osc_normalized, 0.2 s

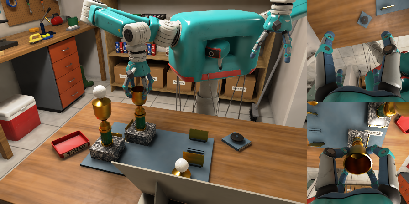R 306 -464 211, 0 -2 -100, -96 -28 0, 54, tips 0 -34 123, 34 0 122, 0 33 122, -33 0 122. L 419 -19 347, 0 0 -100, 0 -100 0, 126, tips 0 73 123, 73 0 123, 0 -73 123, -73 0 123. Camera 1047 -614 586, -84 23 -48, 28 96 -2

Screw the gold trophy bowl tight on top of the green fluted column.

[0.000, 0.003, -0.002, 0.004, -0.004, -0.383, 0.39, 0.000, -0.041, 0.020, 0.048, 0.000, 0.031, 0.000, 0.047, 0.031, -0.047, 0.000, 0.036, 0.000, 0.000, 0.000, 0.000, 0.000, 0.000, -1.00, 0.000, 0.000, 0.000, 0.000, 0.000, 0.000, 0.000, 0.000, 0.000, 0.000, 0.000, 0.000]
